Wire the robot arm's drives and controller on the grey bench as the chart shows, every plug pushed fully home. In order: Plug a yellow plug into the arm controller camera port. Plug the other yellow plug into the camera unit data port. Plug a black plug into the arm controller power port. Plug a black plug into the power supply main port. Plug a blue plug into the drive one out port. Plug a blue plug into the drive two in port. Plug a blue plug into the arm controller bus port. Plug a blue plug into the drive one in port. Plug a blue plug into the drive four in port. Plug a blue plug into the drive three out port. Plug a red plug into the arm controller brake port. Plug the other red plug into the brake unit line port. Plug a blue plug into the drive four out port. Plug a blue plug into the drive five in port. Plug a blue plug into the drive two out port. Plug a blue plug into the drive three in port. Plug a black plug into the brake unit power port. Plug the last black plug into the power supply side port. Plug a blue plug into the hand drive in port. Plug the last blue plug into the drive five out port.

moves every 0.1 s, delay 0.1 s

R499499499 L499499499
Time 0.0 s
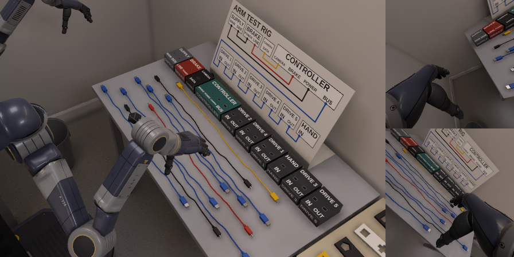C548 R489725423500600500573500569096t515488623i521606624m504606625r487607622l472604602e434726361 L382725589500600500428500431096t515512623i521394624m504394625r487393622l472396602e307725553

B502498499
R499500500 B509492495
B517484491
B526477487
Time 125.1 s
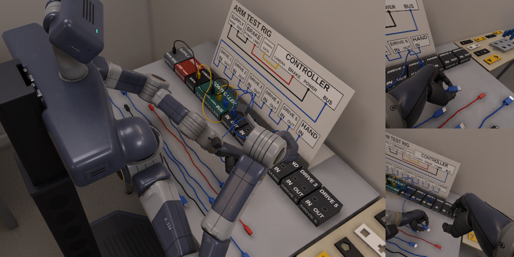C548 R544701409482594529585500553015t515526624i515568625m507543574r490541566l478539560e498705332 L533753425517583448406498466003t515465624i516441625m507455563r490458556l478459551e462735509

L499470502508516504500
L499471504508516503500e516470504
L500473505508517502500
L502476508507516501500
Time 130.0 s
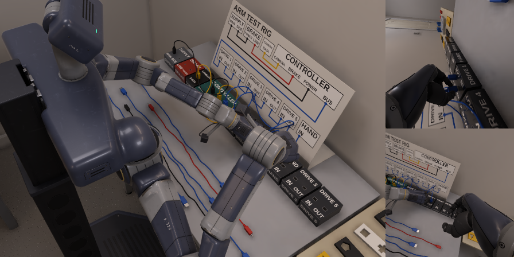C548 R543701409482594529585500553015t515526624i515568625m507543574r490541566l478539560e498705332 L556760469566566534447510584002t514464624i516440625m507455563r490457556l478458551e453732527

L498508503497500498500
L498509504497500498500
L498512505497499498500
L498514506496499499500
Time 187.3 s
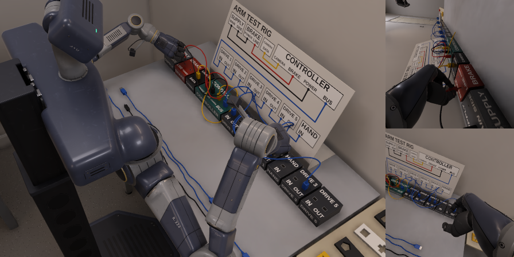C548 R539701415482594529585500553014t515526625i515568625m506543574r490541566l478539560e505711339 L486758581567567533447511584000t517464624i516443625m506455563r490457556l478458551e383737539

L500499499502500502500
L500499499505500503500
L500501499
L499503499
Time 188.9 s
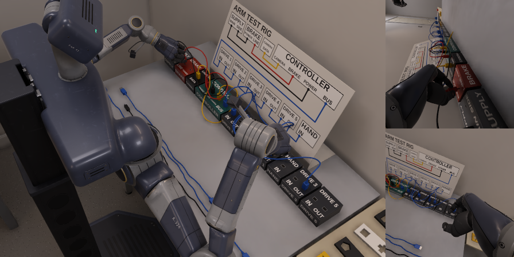C548 R540701415482594529585500553014t515526625i515568625m506543574r490541566l478539560e505711339 L486761580567567534447510584000t515464624i516444625m506455563r490457556l478458551e384738538

L499511503495500497500
L499514503495500498500
L499515504496500499500
L500511504497499499500t510468484
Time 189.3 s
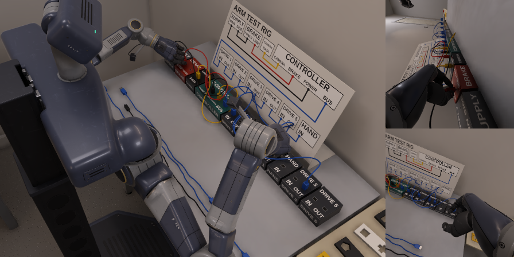C548 R539701414482594529585500553014t515526625i515568625m506543574r490541566l478539560e505711339 L486764580570566529448518584000t510462623i516443625m506455563r490457556l478458551e385740537

L499506503e499499500
Lt512469484
hold
L499504503502500501500t510476489i505527486
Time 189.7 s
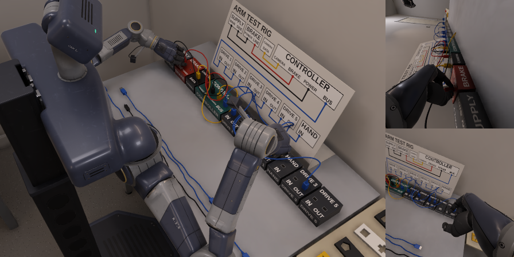C548 R540701414482594529585500553014t515526625i515568625m506543574r490541566l478539560e505711339 L486765581570566528448520583000t510462623i516443625m506455563r490457556l478458551e385740537

L500501500507500505500t503491498i501510497
L501498497511499508500t500501500i500499500
L501498498509499505500t500502500i500498500
Lt500502499i500497500
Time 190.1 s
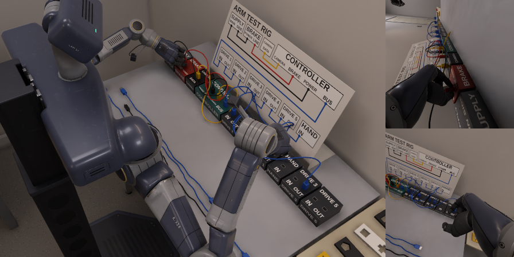C548 R540701415482594529585500553014t515526625i515568625m506543574r490541566l478539560e505711339 L486764580565567535447507584002t510465623i516441625m506455563r490457556l478458551e384739538

Lt500503500i500496500
Lt502509501i499491500m500502503r500500503l500502504
Lt503508501i499494500m500501504r500501503l500501503
L499499499t504506501m500501508r500502507l501502506
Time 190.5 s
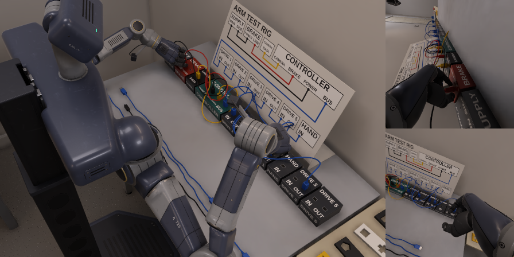C548 R540701415482594529585500553014t515526625i515568625m506543574r490541566l478539560e505711339 L486764580565567536447506584011t511470624i516434625m507456565r490458557l478460553e383739537

L499500498r500501503l501501504
Lm500500505r500500502l500500503
L499500499500500501500t501500500r500500502l500500502
Lm500500502
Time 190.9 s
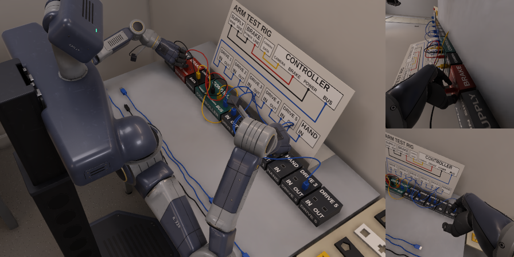C548 R540701415482594529585500553014t515526625i515568625m506543574r490541566l478539560e505711339 L486765580565567536447506584015t514474624i515432625m507457572r490459562l478461558e383739537

Lm500500502r500500502
Lr500500502l501500501
L496495497
L490488494
L486478492499499500500r500501501e487494500
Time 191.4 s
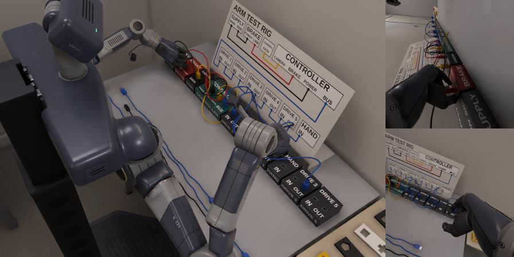C548 R540701415482594529585500553014t515526625i515568625m506543574r490541566l478539560e505711339 L486764579565567536447506584015t515474624i515432625m507457574r490459565l479461559e383739537

L485469492497498502500
L485462490493495504500
L487456489490492506500e487478511
L490456484489491508500e489473514
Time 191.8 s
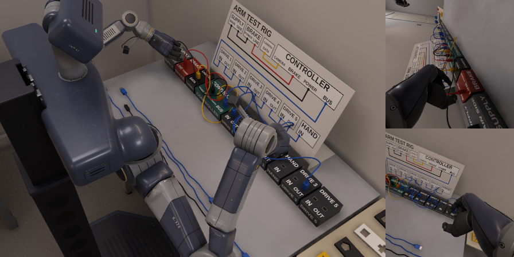C548 R539701415482594529585500553014t515526625i515568625m506543574r490541566l478539560e505711339 L479751576561571535443508582015t515474624i515432625m507457574r490460566l479461560e377735538

L494459478488490508500e492473513
L499464472488489507500e494477511
L502471466489489507500e496477511
L504479461489490507500
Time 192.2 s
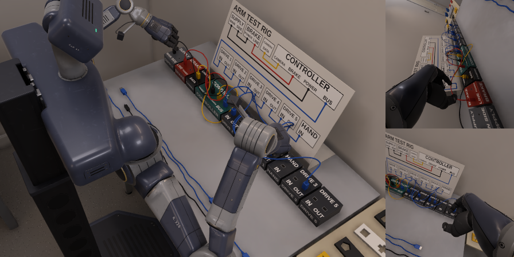C548 R540701415482594529585500553014t515526625i515568625m506543574r490541566l478539560e505711339 L476734566546583530430514570015t515474624i515432625m507457574r490460566l479461560e372723543

L507486456488489507500
L509492453488488506500
L510497451488488506500e508485510
L511502449488488506500e512485512
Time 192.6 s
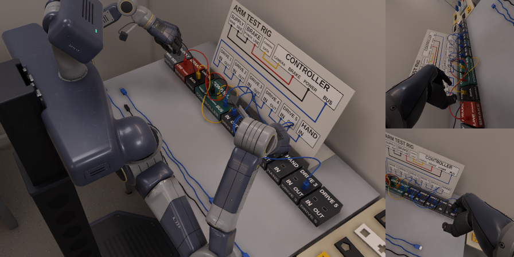C548 R540701415482594529585500553014t515526625i515568625m506543574r490541566l478539560e505711339 L479727547532592522417516554015t515474624i515432625m507457574r490460566l479461560e373715548

L511505449489488505500e517488512
L511506449489488504500e521491513
L510507449488488504500
L510508449488487504500
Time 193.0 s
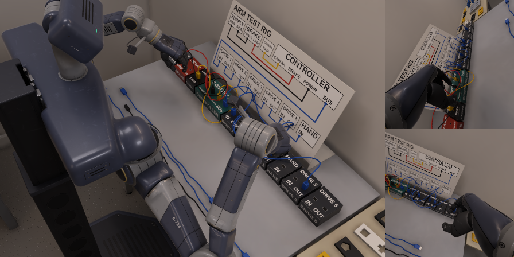C548 R540701415482594529585500553014t515526625i515568625m506543574r490541566l478539560e505711339 L484729524521597511408516535015t515474624i515432625m507457574r490460566l479461560e380709553

L510508450488487503500
L510509450488487502500
L510511450488487502500
L509512450487488502500
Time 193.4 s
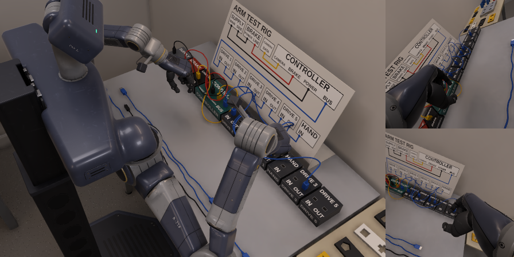C548 R540701415482594529585500553014t515526625i515568625m506543574r490541566l478539560e505711339 L488733501515599497402516514015t515474624i515432625m507457574r490460566l479461560e399710557

L509512450487488501500e556517489
L509513450488487501500e557519483
L509513450488487500500e555524475
L509513451487488500500e548527469
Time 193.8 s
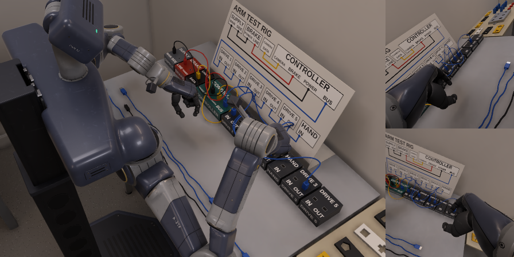C548 R540701415482594529585500553014t515526625i515568625m506543574r490541566l478539560e505711339 L493739478515597481401514493015t515474624i515432625m507457574r490460566l479461560e425718553

L508513451487488500500e543527464
L508513451487488499500e536526461
L508514451487489499500e529526459
L508516453487489498500e521525460
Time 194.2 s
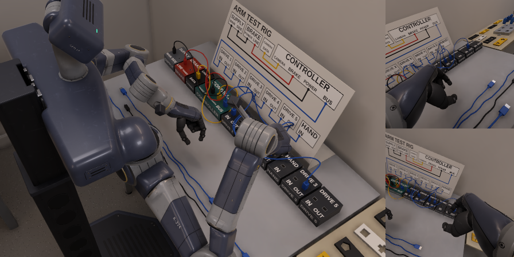C548 R540701415482594529585500553014t515526625i515568625m506543574r490541566l478539560e505711339 L498745455520592465405510472015t515474624i515432625m507457574r490460566l479461560e444729537

L508517456486489498500e512524462
L508521462486490498500e502524468
L507528470486490498500e491524477
L507534478487491498500e485522484
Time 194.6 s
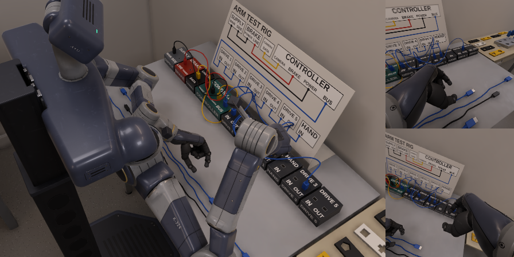C548 R540701415482594529585500553014t515526625i515568625m506543574r490541566l478539560e505711339 L502753435529582451411504455015t515474624i515432625m507457574r490460566l479461560e450740520

L508538484491494499500e484517489
L506530490495497499500e489511493
L502514496
hold
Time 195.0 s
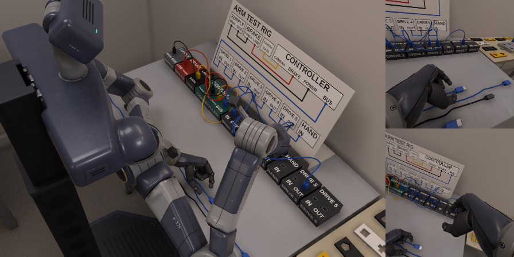C548 R540701415482594529585500553014t515526625i515568625m506543574r490541566l478539560e505711339 L506768426535575443416499446015t515474624i515432625m507457574r490460566l479461560e444748514

hold
hold
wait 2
L499499502
hold
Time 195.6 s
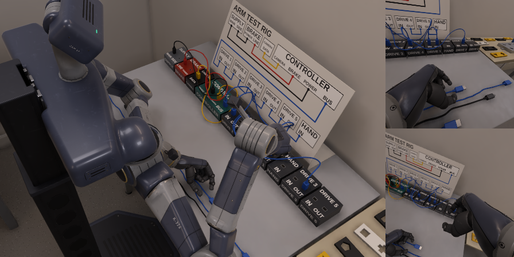C548 R540701415482594529585500553014t515526625i515568625m506543574r490541566l478539560e505711339 L506769426535574443416499446015t515474624i515432625m507457574r490460566l479461560e444748514

L499499501
hold
L499499500
L500500499
L506504493t501495499i501504499m500500499r500500499l500500499
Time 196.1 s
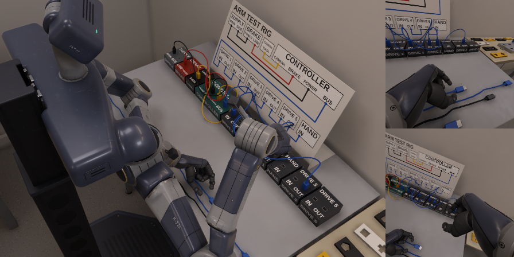C548 R540701415482594529585500553014t515526625i515568625m506543574r490541566l478539560e505711339 L506768427535574443416499446015t515474624i515432625m507457574r490460566l479461560e444748514

L512507487500499500500t501500500i499500500m499500500r500499500l499500500
L511509487t500496499i500504499r500500499l500500499
L507510490500499500500t500499501i500501501r500500501l500500501
L503510495t500498501i500503501e503500496
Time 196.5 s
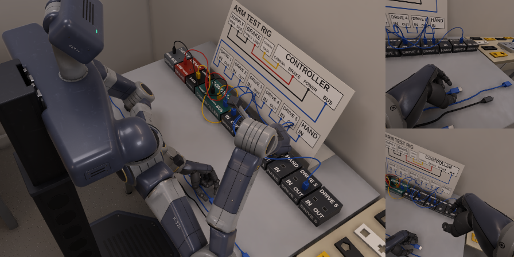C548 R540701415482594529585500553014t515526625i515568625m506543574r490541566l478539560e505711339 L510771422536575444416499446012t515472624i515434625m506457574r490460566l478461559e447748510

L500509500t500498501i500503501
L499505501t500495500i500506500
Lt500495500i501507500
Lt500495500i501507500
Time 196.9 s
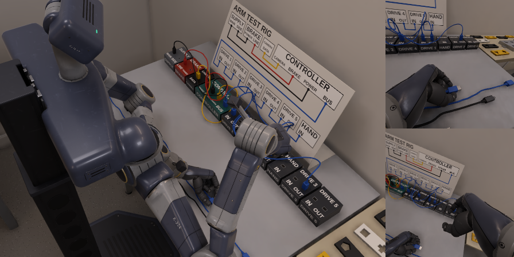C548 R540701415482594529585500553014t515526625i515568625m506543574r490541566l478539560e506711339 L511775421536574444416499445006t515469625i516438626m506457574r490460566l478461560e447749509

Lt500493498i501508497r500500499l501500499
Lt502482493i503519492m501500497r500500497l501500497
Lt503471487i505527486
Lt503470487i505528486m500500497r500500497l501500497
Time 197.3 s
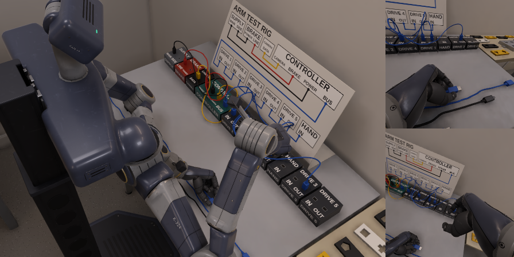C548 R540701415482594529585500553014t515526625i515568625m506543574r490541566l478539560e505711339 L511775421536574444416499445003t515467625i516442626m506457573r490460565l479461559e447749509

Lt503470487i505529486m500500497r500500497l501500497
Lm500500497r500500497
Lt504470487m500500497r500500497l500500498
L499498501m500500497r500500497l500500498
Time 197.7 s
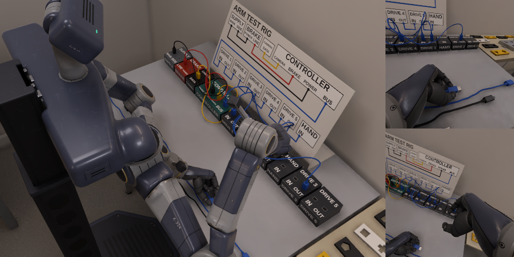C548 R540701415482594529585500553014t515526625i515568625m506543574r490541566l478539560e505711339 L511775421536574444416499445002t515466624i516442626m506457569r490460561l480461555e447749508

L499487501
L499474501m500500497r500499498l500499498e510492500
L498466502502504502500e516486503
L498464503505508504500e520481505
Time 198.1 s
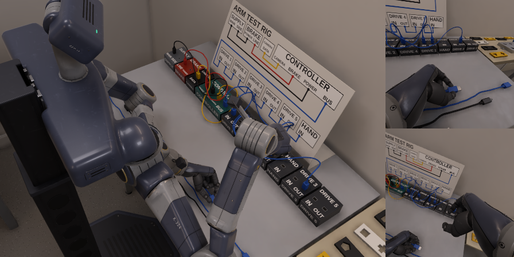C548 R540701415482594529585500553014t515526625i515568625m506543574r490541566l478539560e505711339 L511770421536574444416499445002t515466624i516442626m506456566r491460558l479460553e449747509

L498464504508511504500t505471487m500499498r499499499l500499499e523477506
L498464504509514505500e524473506
L498464504509515506500e523471506
L498464504509516505500m500499499r500499499l500499499e522470506
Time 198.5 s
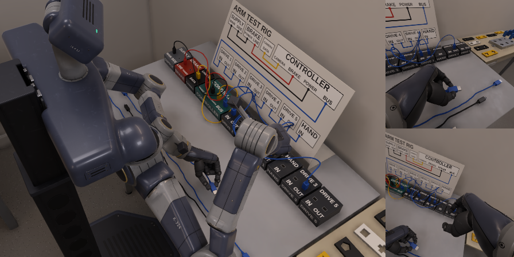C548 R540701415482594529585500553014t515526625i515568625m506543574r490541566l478539560e505711339 L511754423522582447409498459002t515466624i516441626m506456563r490459557l479459551e459737511

L498466504508516504500e519470506
L500468505508516503500
L503472508508516503500
L505476511507516502500
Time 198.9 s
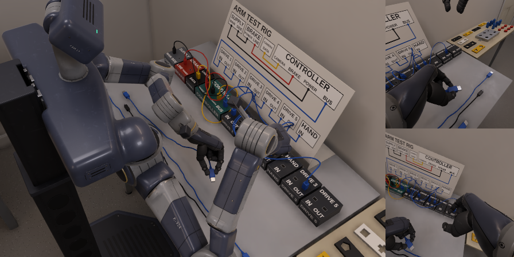C548 R540701415482594529585500553014t515526625i515568625m506543574r490541566l478539560e505711339 L510739425504590456402496482003t515466624i516441626m507455562r490458556l478458551e467724514

L508480515507517501500
L510485518507517500500
L513489520507517499500
L516493523507516498500e497488514
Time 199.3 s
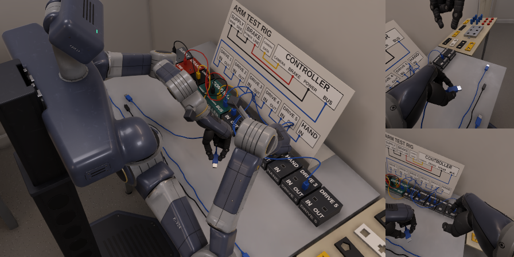C548 R540701415482594529585500553014t515526625i515568625m506543574r490541566l478539560e505711339 L513731431492594467400494507003t515466624i516441626m507455562r490458556l478458551e469716518

L517496525507516496500e495490515
L518498526507516495500
L518499527507515494500
L518499527508515492500
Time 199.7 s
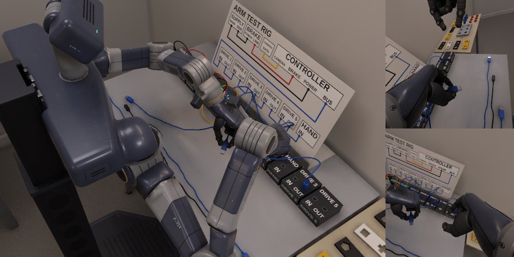C548 R540701415482594529585500553014t515526625i515568625m506543574r490541566l478539560e505711339 L521729443490597480405497531003t515466624i516441626m507455562r490458556l478458551e467712524

L518498527508514491500
L517498527508513490500
L516499526509512489500e493496511
L516499527509511488500e493497510
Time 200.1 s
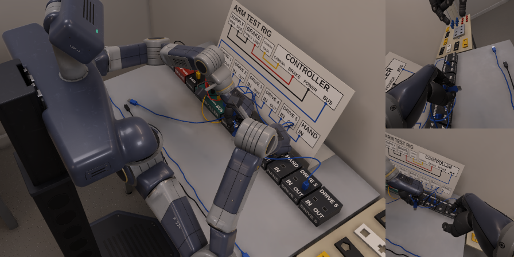C548 R540701415482594529585500553014t515526625i515568625m506543574r490541566l478539560e505711339 L530729455500600493414504551003t515466624i516441626m507455562r490458556l478458551e464711529

L516499526509510488500e492499510
L516501525509509487500e492500509
L514504523510508487500
L512507521510508487500
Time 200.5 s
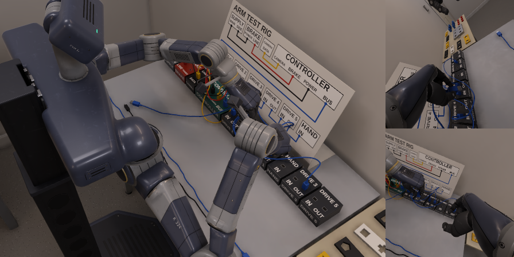C548 R540701415482594529585500553014t515526625i515568625m506543574r490541566l478539560e505711339 L539729467519598506425510565003t515466624i516441626m507455562r490458556l478458551e460710534

L510511517511507486500
L507515514511506486500
L505520510511506487500
L504523507511505487500
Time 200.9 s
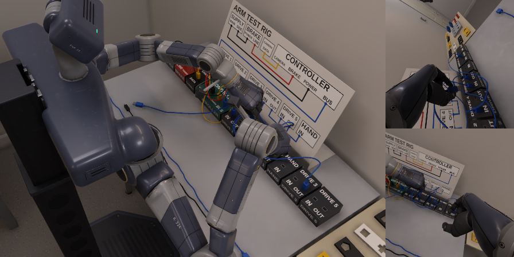C548 R540701415482594529585500553014t515526625i515568625m506543574r490541566l478539560e505711339 L545734475539590518435513575003t515466624i516441626m507455562r490458556l478458551e455714537

L502527504512504486500
L499531501512504487500
L499533500511503488500e486523497
L500533501510503489500
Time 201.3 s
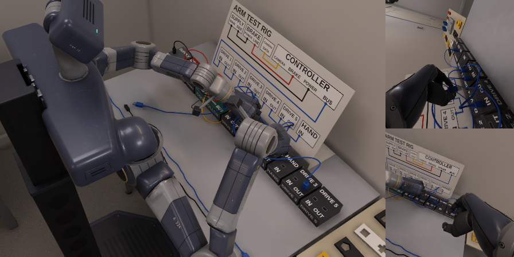C548 R540701415482594529585500553014t515526625i515568625m506543574r490541566l478539560e505711339 L547745478558576530443511581003t515466624i516441626m507455562r490458556l478458551e449723537

L503529503506502494500
L505522505502500498500t503471487i505530485r500499500
L503511503
L500503501
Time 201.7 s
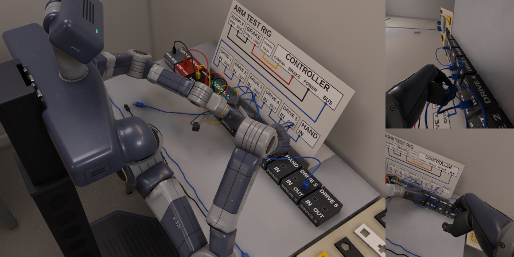C548 R540701415482594529585500553014t515526625i515568625m506543574r490541566l478539560e505711339 L549758479566567535446509584003t515466624i516441626m507455562r490458556l478458551e445731535

hold
hold
L500500497
L501500493
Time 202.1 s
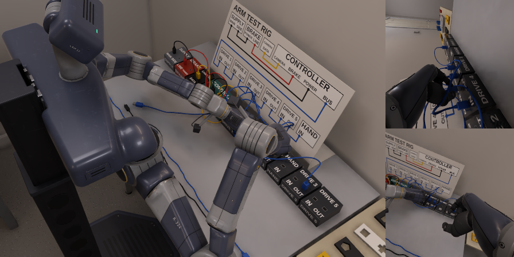C548 R540701415482594529585500553014t515526625i515568625m506543574r490541566l478539560e505711339 L550759479566566535446509584003t515466624i517441626m507455562r490457556l478458551e445732535

L497500493
L492499495
L490499500
L490499504
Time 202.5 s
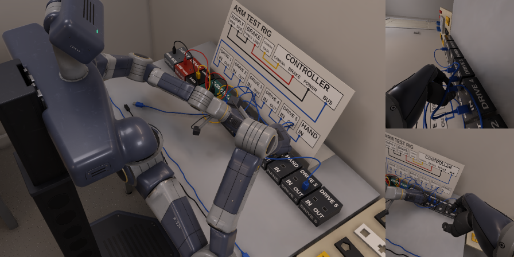C548 R540701415482594529585500553014t515526625i515568625m506543574r490541566l478539560e505711339 L549759476566567535446509584003t515466624i517441626m507455562r490457556l478458551e445733533

L493499508
L497499510
L502499509
L506499506
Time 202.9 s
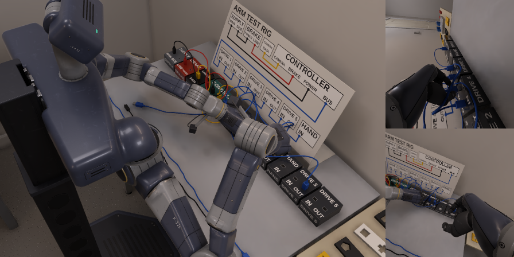C548 R540701415482594529585500553014t515526625i515568625m506543574r490541566l478539560e505711339 L546759479566566535446509584003t515466624i517441626m507455562r490457556l478458551e442733535

L507499500
L505499495
L502498496
L500499499
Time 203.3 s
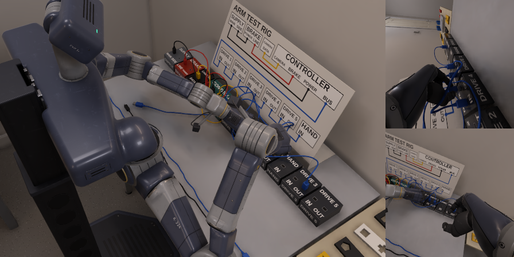C548 R540701415482594529585500553014t515526625i515568625m506543574r490541566l478539560e505711339 L549759480566567535446509584003t515466624i517441626m507455562r490457556l478458551e444732535

L499499501500500500500
hold
hold
L499500500
L500501500
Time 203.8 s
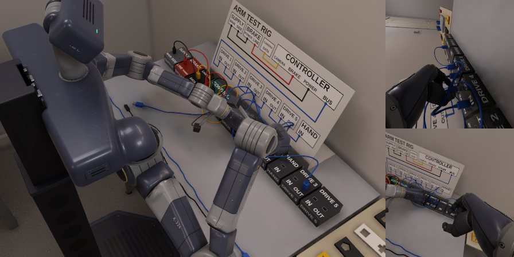C548 R540701415482594529585500553014t515526625i515568625m506543574r490541566l478539560e505711339 L550759479566567535446509584003t515466624i517441626m507455562r490457556l478458551e445731535

L500502500
L499503500
L498504500
L498505501
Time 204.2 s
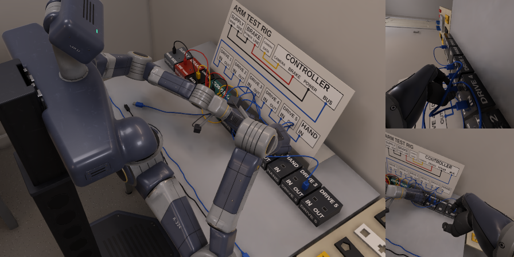C548 R540701415482594529585500553014t515526625i515568625m506543574r490541566l478539560e505711339 L550760479566567535446509584003t514466624i517441626m507455562r490457556l478458551e445732534

hold
L499503502
hold
hold
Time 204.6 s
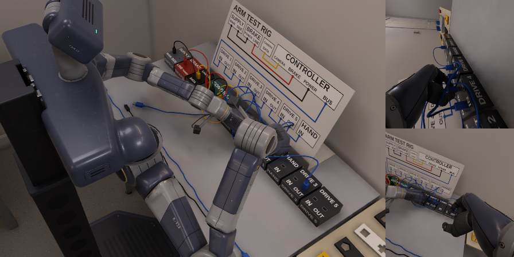C548 R540701414482594529585500553014t515526625i515568625m506543574r490541566l478539560e505711339 L550761479566566535446509584002t513465624i517441626m507455562r490457556l478458551e444733534

hold
L499503502500500500500t507465483i507537480
L499504502499500500500t507464482i507538478
L499506503498499499500
L498508504497499498500t508463481
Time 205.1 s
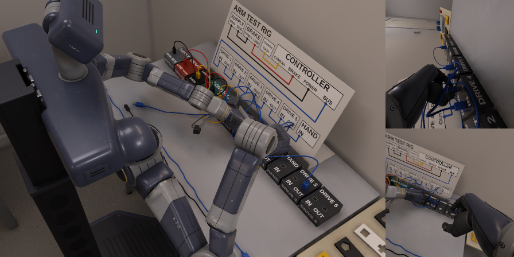C548 R540701415482594529585500553014t515526625i515568625m506543574r490541566l478539560e505711339 L550761479566566535447510584002t513465624i516441626m507455562r490457556l478458551e444733534

L498510505497499497500
L497513507497499497500
L498515508497499498500
L498516508497499499500
